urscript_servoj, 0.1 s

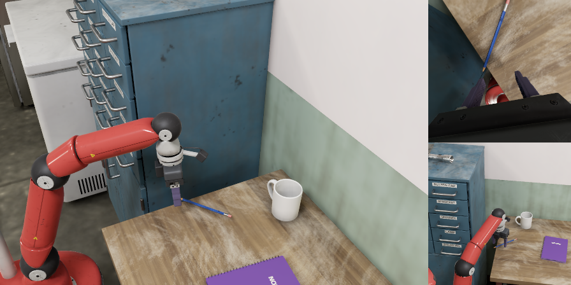R joints 15 11 -11 61 1 104 -8, 466 -176 67, 5 -4 -100, -29 -96 2, 65. Torso joints 110. Camera 168 -1013 897, 36 72 -59, 90 -44 1
servoj([0.2535, 0.1972, -0.1972, 1.0686, 0.0260, 1.8139, -0.1455])
rq_move(105)
set_torso([0.110])

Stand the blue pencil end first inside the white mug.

servoj([0.2622, 0.2850, -0.2208, 0.9458, 0.0392, 1.8197, -0.0181])
rq_move(130)
